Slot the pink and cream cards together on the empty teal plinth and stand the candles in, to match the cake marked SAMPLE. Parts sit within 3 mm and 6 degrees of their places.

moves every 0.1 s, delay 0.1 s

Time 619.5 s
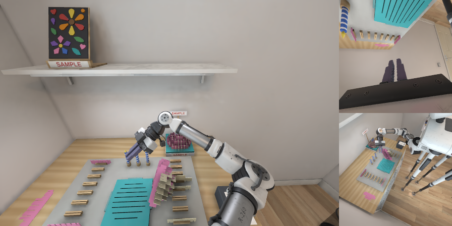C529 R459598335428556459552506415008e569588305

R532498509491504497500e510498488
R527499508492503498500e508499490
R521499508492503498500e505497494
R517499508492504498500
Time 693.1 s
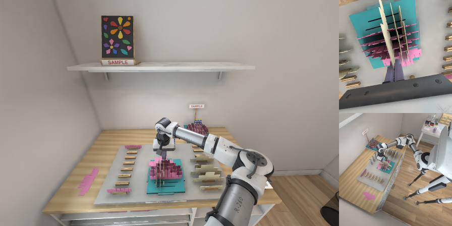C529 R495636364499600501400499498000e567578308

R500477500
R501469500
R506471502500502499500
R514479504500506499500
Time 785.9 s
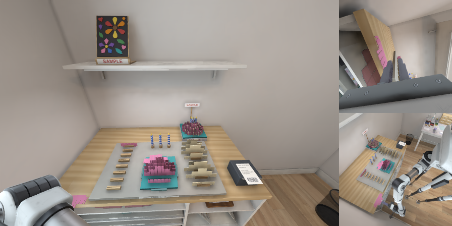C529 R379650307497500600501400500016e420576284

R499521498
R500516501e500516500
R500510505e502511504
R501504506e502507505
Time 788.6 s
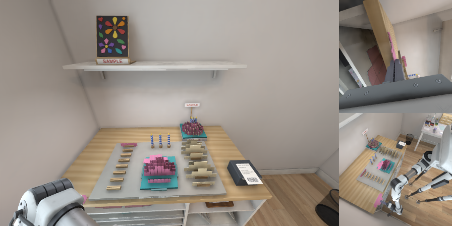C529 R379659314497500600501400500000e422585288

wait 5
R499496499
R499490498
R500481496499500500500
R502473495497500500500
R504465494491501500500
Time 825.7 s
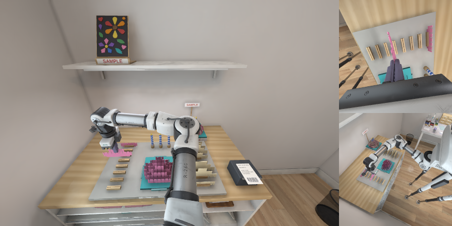C529 R433617362500600508497492600000e517561332

R546501520495500500500
R549503518497501499500
R550504514498500499500
R552505510499500500500
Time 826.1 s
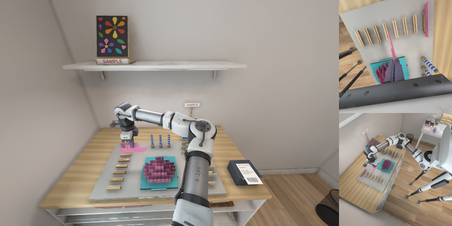C529 R453618370501600501498499600000e530563329

R552507506
R552510503
R548514499
R543518496
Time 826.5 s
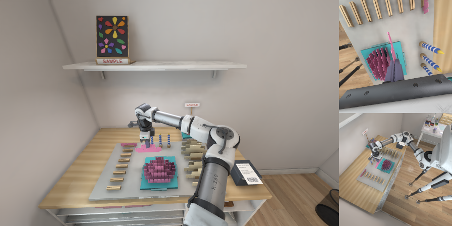C529 R474621372500600501498499600000e546565322

R533521494
R524521493
R515516494
R509510496
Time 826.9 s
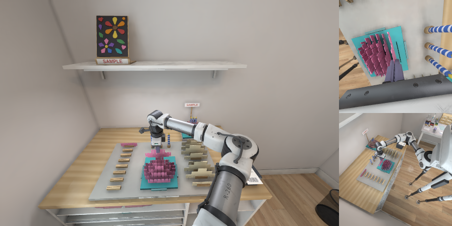C529 R487630369500600501498499600000e558569315

R503505498
hold
R500500500
hold
R500501500
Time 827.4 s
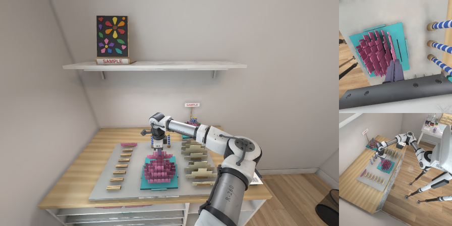C529 R489631369501600501498499600000e560570314

R499507499500500499500
R499513499
R499516498500501498500
R499516498
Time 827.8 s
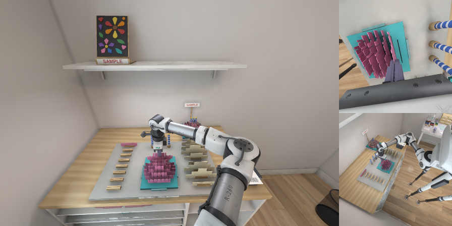C529 R488635369502600501498499600000e559571314

R499510499500501499500
hold
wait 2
R500501500
R501502500
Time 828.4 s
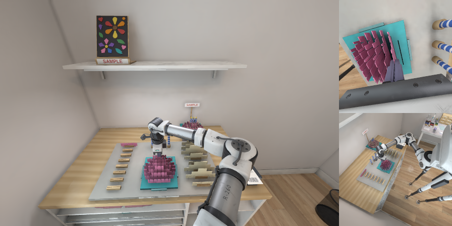C529 R488638368503600500499500600000e559572315

R501504500
R500505500
R500506500
R500505500500500501500
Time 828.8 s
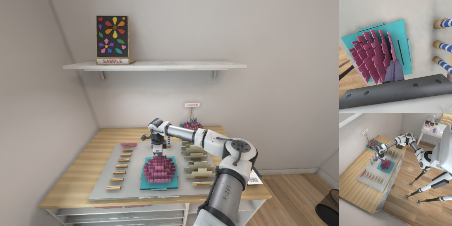C529 R488640368503600500499500600000e559573315

R500505500
R500505500500500502500
R501504500
R501502500500500501500
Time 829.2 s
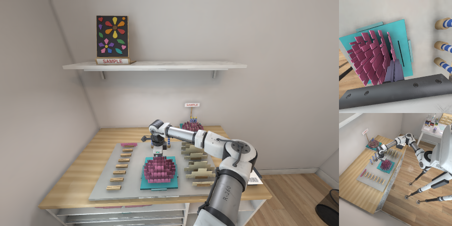C529 R488642368502600500499500600000e559574315

hold
hold
R500500500500500500510
R500500500500500500507
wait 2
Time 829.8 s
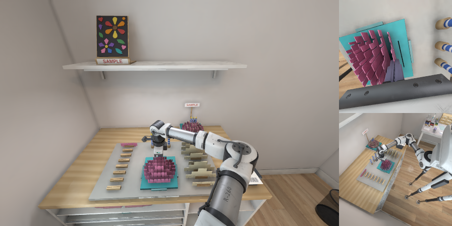C529 R488643368501600500499500600000e560575314

hold
hold
hold
hold
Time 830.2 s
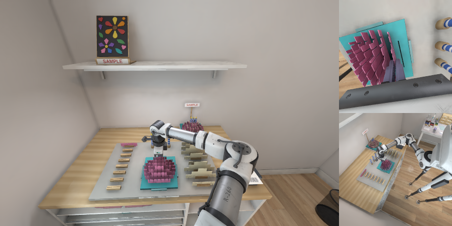C529 R488643368501600500499500600004e560575314

R500499501
R500497501
R500494500
R500489500
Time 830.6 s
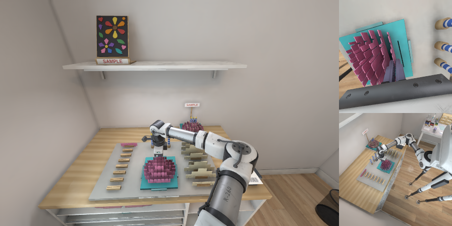C529 R488642368501600500499500600004e560575314

R500485500
R500481500
R500479500
R500480500
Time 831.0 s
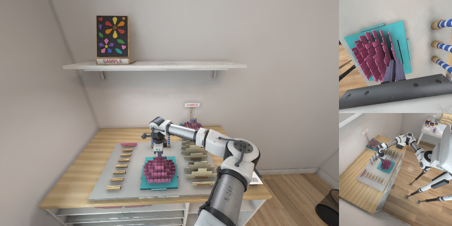C529 R488636368501600500499500600004e560572314

R500484500
R500491500
hold
hold
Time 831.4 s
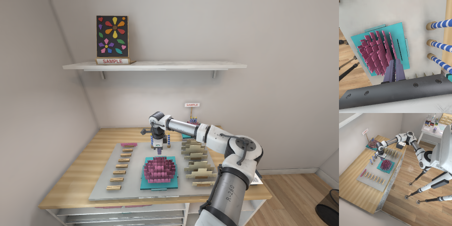C529 R488630368501600501499499600004e560568313

R495501503500500500508
R488502507
R476504514
R466505521
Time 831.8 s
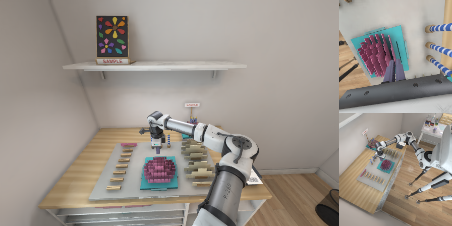C529 R485630370501600500499500600004e558569315

R458506526
R455507528
R453508529501499500500
R452508530
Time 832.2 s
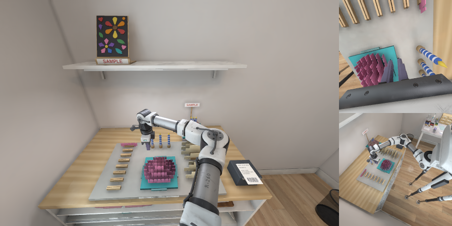C529 R468633381501600500499500600012e542571325

R452508530
R452509530
R452511530501499501500
R453512529
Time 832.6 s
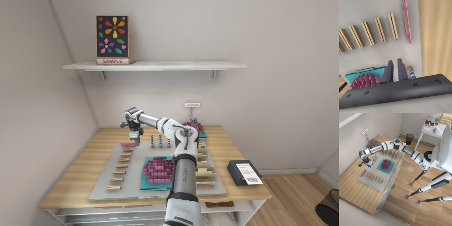C529 R448636393501600500498500600012e519574334

R457512527
R462511524
R473510518
R484507511
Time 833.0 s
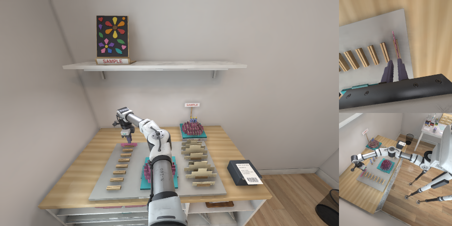C529 R431641404500600500497500600012e492579335

R493504505
R498501502
hold
hold
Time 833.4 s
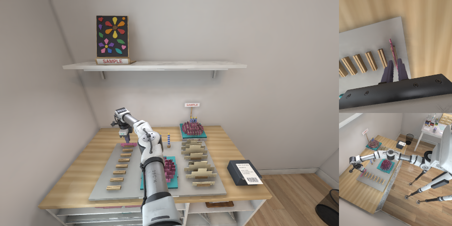C529 R428643406500600501498499600012e484581334

R500507500
R500514499
R501518499
R501517500
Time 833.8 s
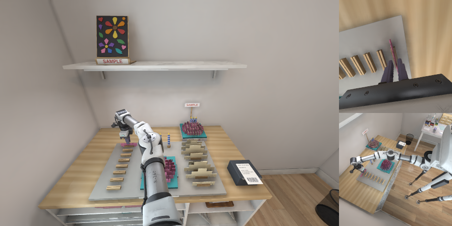C529 R428646405500600501497499600012e484582334

R500511500
hold
hold
hold
R500500500500500500487
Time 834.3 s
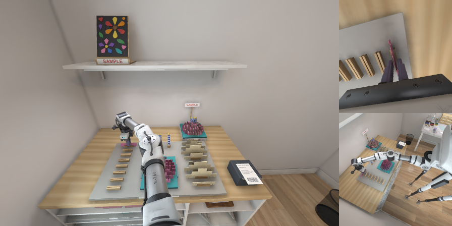C529 R428650405500600501497499600012e484584334

hold
hold
hold
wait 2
R500497500
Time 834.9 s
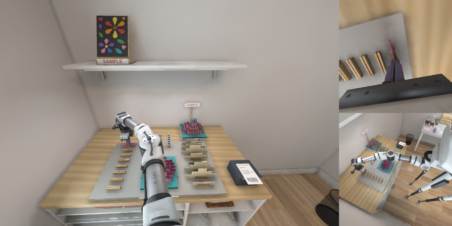C529 R428650405500600501497499600001e484584334

R500491500
R501481500
R502469499
R508460495
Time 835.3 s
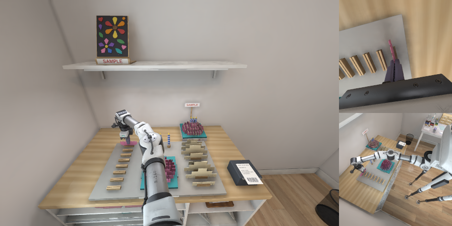C529 R429644405500600501497499600001e485582334

R517456490
R528460485
R536468481
R543477477
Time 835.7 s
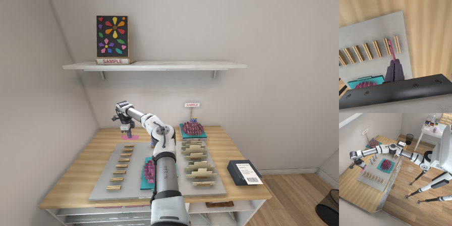C529 R437628401500600502497498600001e497573335

R546485475499500499500
R548492474
R548497474499501499500e556499486
R549499474e553501484
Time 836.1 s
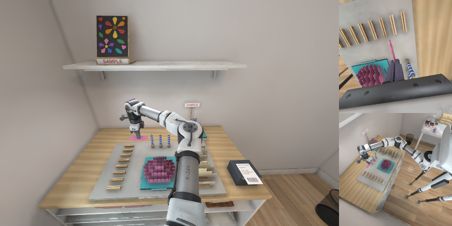C529 R456622390501600502498498600001e521567332

R549501474499500499500e551499480
R548502474
R547503474499500499500
R543505477
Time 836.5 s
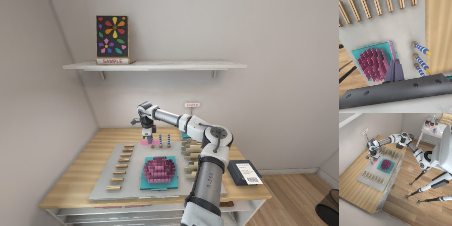C529 R476622380502600502498499600001e543566324

R534509482
R522518489
R510530495
R503539499500500499500
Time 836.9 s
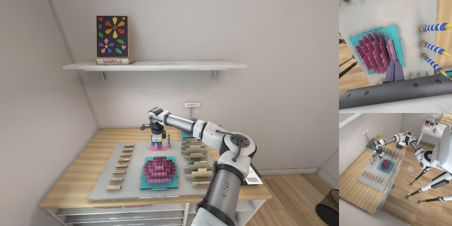C529 R488627373502600501498499600001e556567316

R500542500
R499536500
R499524500
R500513500
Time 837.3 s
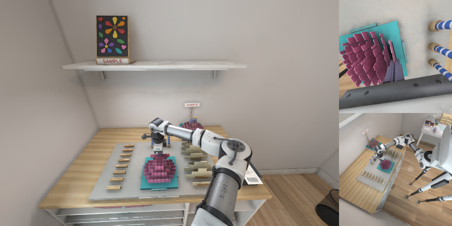C529 R488643373503600501498499600001e557575317

R500505500
hold
hold
R500500500
R500502500
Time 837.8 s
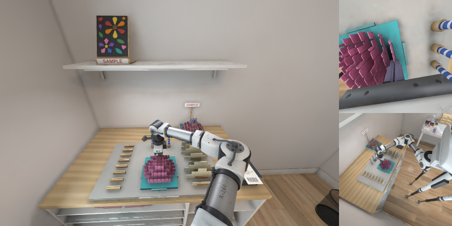C529 R488645373503600501498499600001e557576317

R500503500
R500505500
R500505500
R500506500499500501500
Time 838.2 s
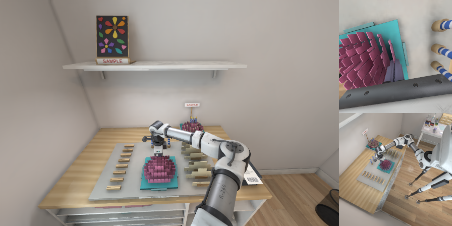C529 R488647373503600501498499600001e557577317

R500505501499499502500
R500505500500499503500
R500504500
hold
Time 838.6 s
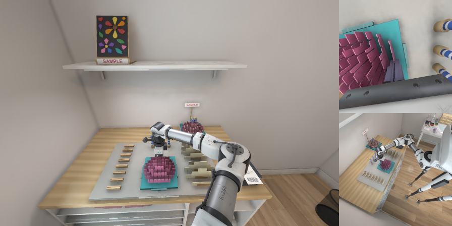C529 R488649373500600501497499600001e557579316

hold
hold
R501500500500500500510
R500500500500500500507
R500500500
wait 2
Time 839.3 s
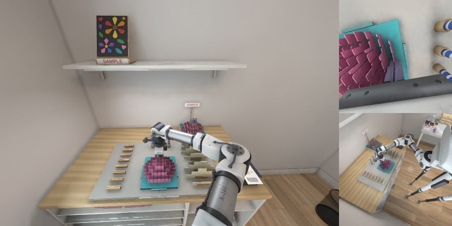C529 R488649373500600501497499600004e557579316

hold
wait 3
R500499501
R500498501
R500496501
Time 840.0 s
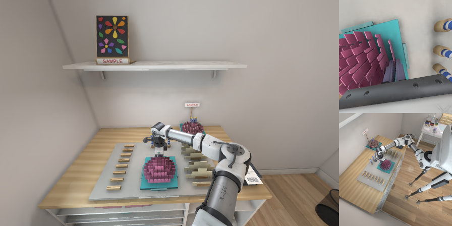C529 R488649373500600501497499600005e557579316

R500491500
R500485500
R500480500
R500475500
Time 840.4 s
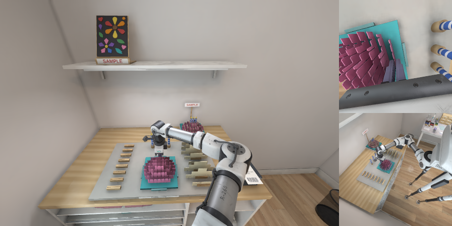C529 R488645373500600501497499600005e557577316

R500473500
R500473500
R500477500
R500482500
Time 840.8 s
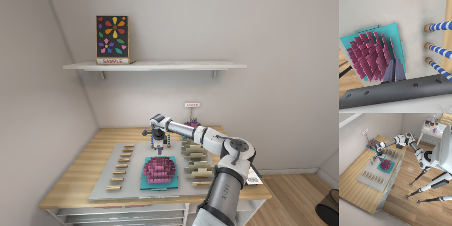C529 R488635373500600501497499600005e558572316

R500489500
hold
hold
hold
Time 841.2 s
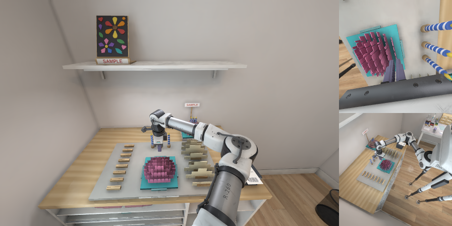C529 R488629373500600501497499600005e557569315

R506500501500500500507
R514500504
R527500507
R538500510
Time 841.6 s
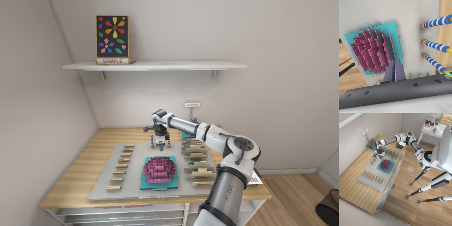C529 R492629374500600501497499600005e559569314

R548500512
R552500514
R555500514
R555500514
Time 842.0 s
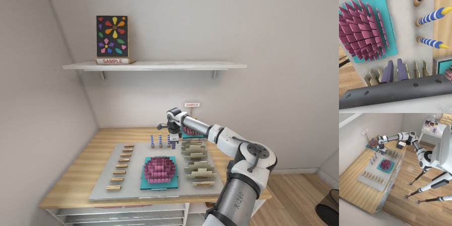C529 R512629379500600501497499600012e566570308

R555501514
R554502514
R550504513
R543505512
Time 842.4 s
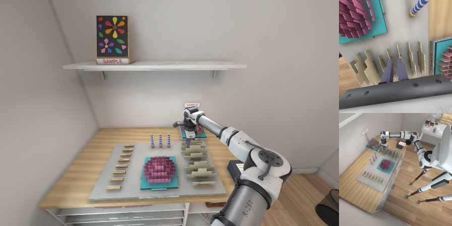C529 R535630385500600500497500600012e571571302

R531507509
R518508505
R507505502500500499500
hold
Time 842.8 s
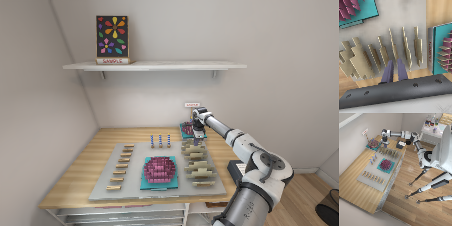C529 R546633388500600501497499600012e572573301

hold
hold
R500504500
R501507501
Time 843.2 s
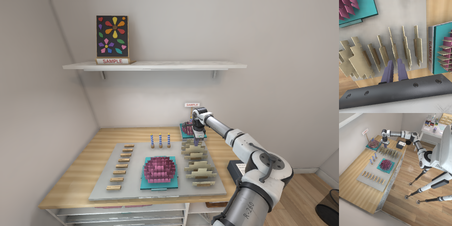C529 R546633388501600500497500600012e572573301

R501509501
R500508501
R500505500
hold
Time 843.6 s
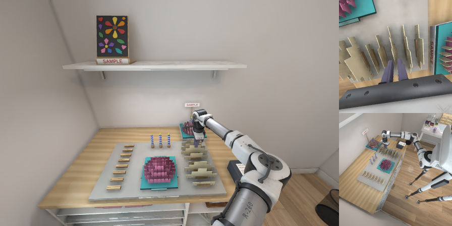C529 R547636388501600500497500600012e572575302

hold
hold
R500500500500500500488
hold
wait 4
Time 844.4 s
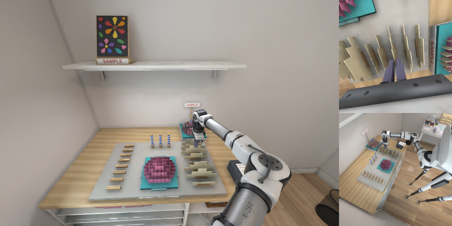C529 R547636388501600500497500600001e572575302

R500496500
R500491500
R499480499
R497467498500499500500e499488500
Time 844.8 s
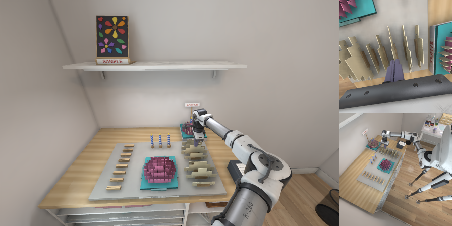C529 R547635388501600500497500600000e572574301

R490458495499496500500
R481455490499491500500
R471460484500484500500
R463468479500476500500
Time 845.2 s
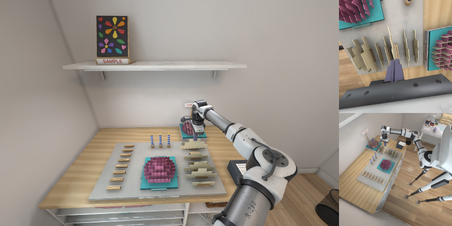C529 R543619386501600500491500600000e571567301

R458478477500469500500
R457487477499465500500
R458493477499464500500
R460497478499464500500
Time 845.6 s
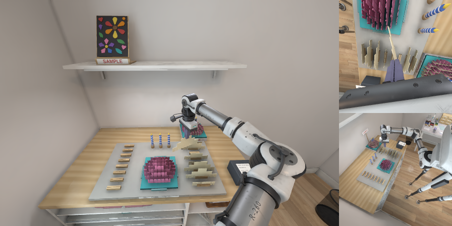C529 R526609377501600501452500588000e571562300

R461499478500464500500
R460501478500464500500
R458502477499464500500
R456502476499464500500
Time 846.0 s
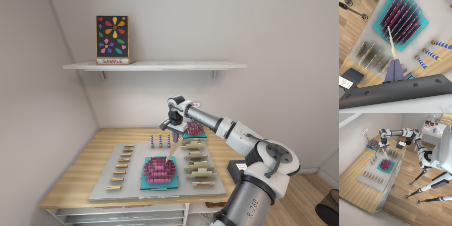C529 R509608368502600501414501552000e569563302

R456503476499467501500
R458505477500473501500
R468507482500481500500
R481509490500490500500
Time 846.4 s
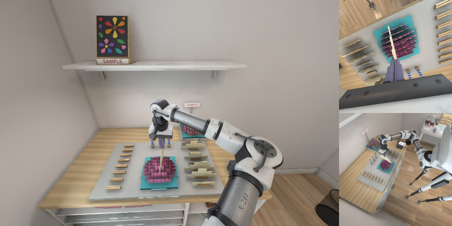C529 R491610358501600501400501507000e565564308

R492508496499496500500
R498504499
hold
R500500500
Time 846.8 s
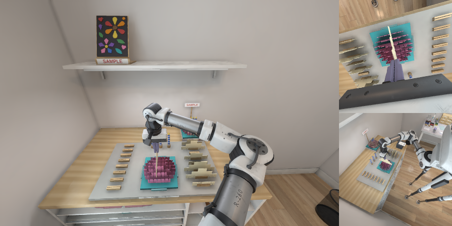C529 R486612355501600501400501497000e562566310

hold
R500503500
R500508501500500501500
R501514501
R501518501
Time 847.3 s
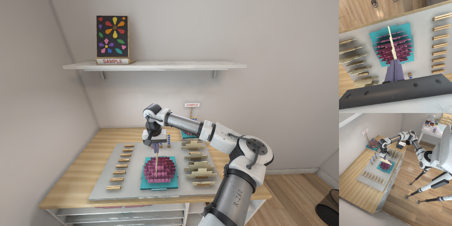C529 R486614356501600500400501497000e563567310

R500519500
R500519499
R500517499
R500513500
